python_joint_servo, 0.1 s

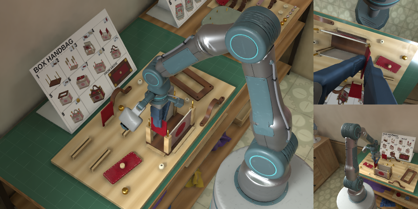R joints -12 12 129 0 39 4, 412 84 171, 0 0 -100, -15 99 0, 3. Torso joints 176. Camera -260 774 1404, 45 -46 -76, -71 -70 0
arm.servo_j([-0.218, 0.216, 2.251, -0.002, 0.677, 0.066])
arm.gripper.move(0.003)
torso.move(0.176)

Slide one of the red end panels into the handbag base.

arm.servo_j([-0.217, 0.276, 2.274, -0.002, 0.595, 0.066])
arm.gripper.move(0.000)
